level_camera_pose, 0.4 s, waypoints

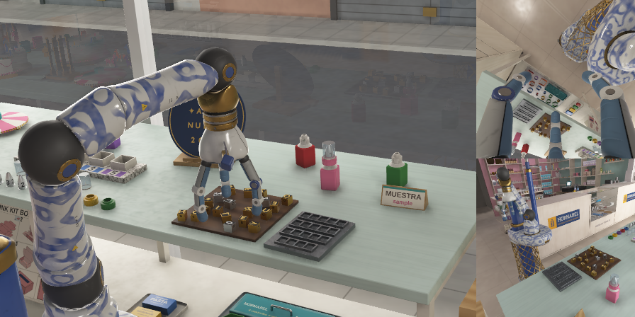R -72 636 1297, 0 100 0, -91 0 41, 95, tips 0 -53 153, 49 28 152, -49 28 152. Base. Camera 938, -3 39 92, 100 9 0
R482659574500600500409500541095t500500500i500500500m500500500 B500500500

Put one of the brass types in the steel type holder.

R482659574500600500409500541029t500563476i476487496m524487496
